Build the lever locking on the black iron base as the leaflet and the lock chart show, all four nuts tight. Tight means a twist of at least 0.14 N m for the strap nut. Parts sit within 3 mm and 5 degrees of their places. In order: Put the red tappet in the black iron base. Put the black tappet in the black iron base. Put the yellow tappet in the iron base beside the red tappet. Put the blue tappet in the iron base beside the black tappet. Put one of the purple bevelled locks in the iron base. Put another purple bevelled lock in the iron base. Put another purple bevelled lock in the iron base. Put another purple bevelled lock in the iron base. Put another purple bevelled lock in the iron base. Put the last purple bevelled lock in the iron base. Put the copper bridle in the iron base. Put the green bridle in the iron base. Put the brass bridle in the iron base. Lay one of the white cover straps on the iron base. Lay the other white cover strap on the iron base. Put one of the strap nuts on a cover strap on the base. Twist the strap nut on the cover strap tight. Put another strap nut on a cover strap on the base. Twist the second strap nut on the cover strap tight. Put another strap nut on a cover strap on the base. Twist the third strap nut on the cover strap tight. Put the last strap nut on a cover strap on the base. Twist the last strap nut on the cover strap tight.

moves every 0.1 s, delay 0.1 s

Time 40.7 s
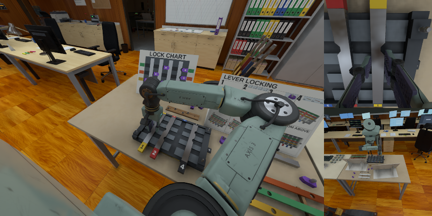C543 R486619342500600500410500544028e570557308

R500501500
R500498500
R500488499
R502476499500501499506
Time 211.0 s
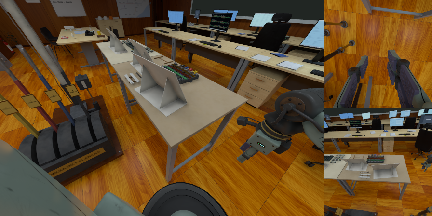C543 R574602299500600500579500562040e584555211

B458525500
B461523500
B463522500
B466521500
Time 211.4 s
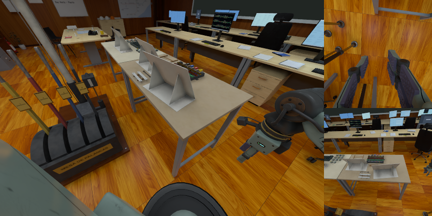C543 R574602299500600500579500562040e583555211

B470519500
B472517499
B475515499
B477513500
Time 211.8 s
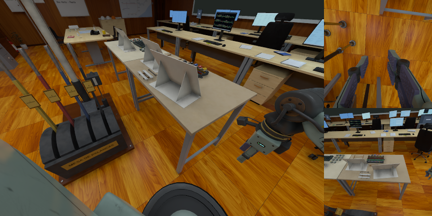C543 R574602299500600500579500562040e583555211

B481511501
B484509500
B487508500
B490506500
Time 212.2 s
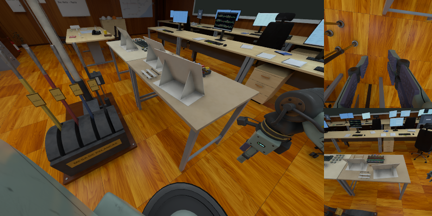C543 R574602299500600500579500562040e582555210

B493504500
B496502500
hold
hold
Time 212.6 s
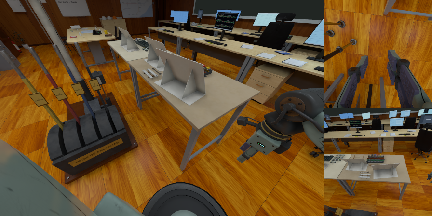C543 R574602299500600500579500562040e582555210

hold
B501501501
B505504506
B511508512
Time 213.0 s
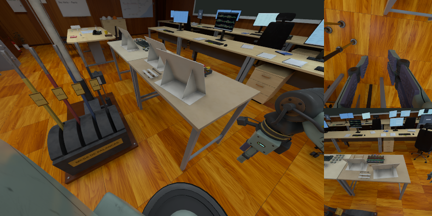C543 R574602299500600500579500562040e582555210

B518513519
B524518525
B530523532
B535527538
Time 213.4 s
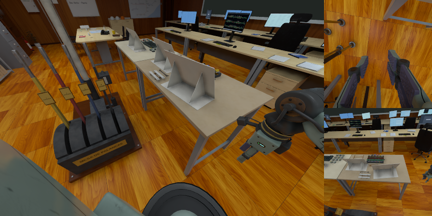C543 R574602299500600500579500562040e582555207

B540530543
B544533547
B547536550
B550539554
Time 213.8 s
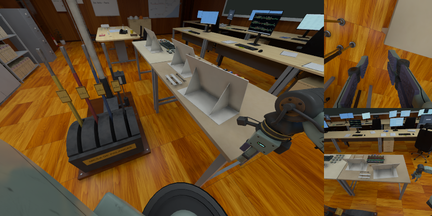C543 R574602299500600500579500562040e582555205

B553542558
B555544560
B557546563
B558546564
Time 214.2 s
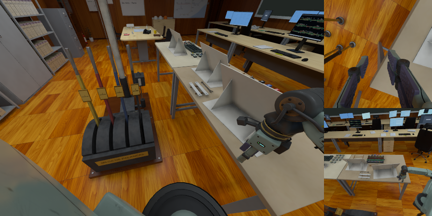C543 R574602299500600500579500562040e582555204

B558546563
B558546563
B556545562
B555544561
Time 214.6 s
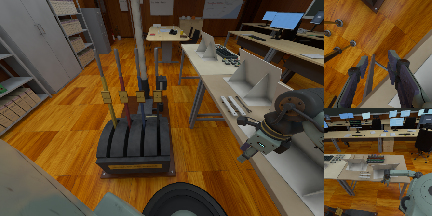C543 R574602299500600500579500562040e582555203

B552541557
B551539555
B548537551
B544534547
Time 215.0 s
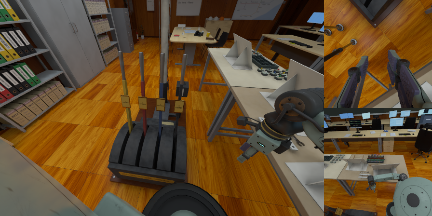C543 R574602299500600500579500562040e582555204

B537529540
B533525536
B528520530
B523516525
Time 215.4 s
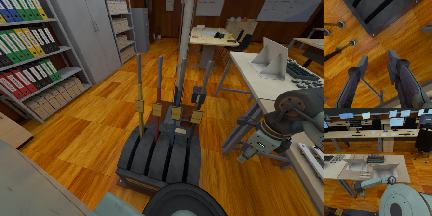C543 R574602299500600500579500562040e582555207

B517512518
B511508511
hold
hold
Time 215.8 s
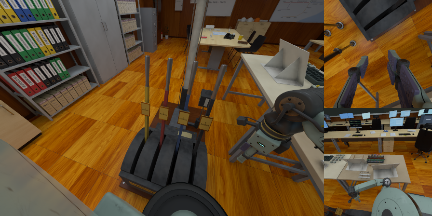C543 R574602299500600500579500562040e582555209

hold
hold
hold
R512499499500502500500
